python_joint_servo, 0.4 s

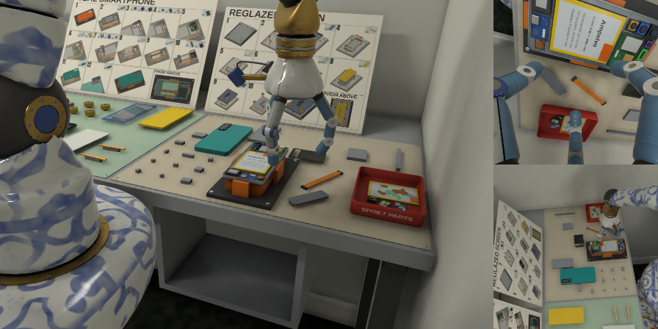R joints -6 15 -37 118 13 48 -35, 406 -172 79, 4 -1 -100, 100 -6 4, 89, tips 0 -52 147, 47 27 147, -44 25 147. Torso joints 435. Base. Camera -152 -419 324, 78 46 -42, 52 -85 3
arm.servo_j([-0.104, 0.263, -0.643, 2.067, 0.221, 0.836, -0.603])
arm.gripper.move(0.089)
arm.move_thumb(0.000, -0.052, 0.147)
arm.move_index(0.047, 0.027, 0.147)
arm.move_middle(-0.044, 0.025, 0.147)
torso.move(0.435)
base.move(0.000, 0.000, 0.000)

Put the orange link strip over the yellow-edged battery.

arm.servo_j([-0.063, 0.316, -0.640, 2.051, 0.279, 0.807, -0.600])
arm.gripper.move(0.074)
arm.move_thumb(0.000, -0.044, 0.146)
arm.move_index(0.041, 0.023, 0.147)
arm.move_middle(-0.037, 0.021, 0.146)
